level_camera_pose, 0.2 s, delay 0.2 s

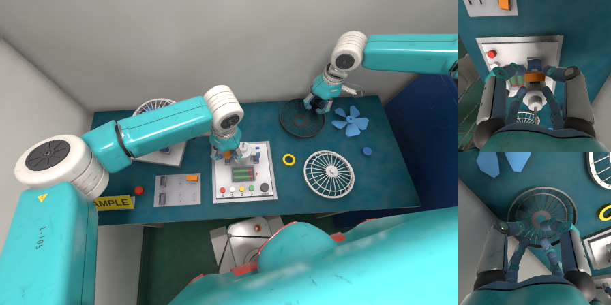R 279 598 414, -1 100 -1, -96 -1 -28, 30, tips 0 -22 123, 21 0 123, 0 21 123, -21 0 123. L -18 576 244, 1 100 0, -73 1 69, 41, tips 0 27 123, 27 0 123, 0 -27 123, -28 0 123. Base. Camera 694, -2 93 38, 100 2 0
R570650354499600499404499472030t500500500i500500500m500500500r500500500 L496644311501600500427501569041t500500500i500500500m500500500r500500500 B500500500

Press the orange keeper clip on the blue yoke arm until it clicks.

L496644311501600500427501569026t500492500i492500500m500508500r507500500
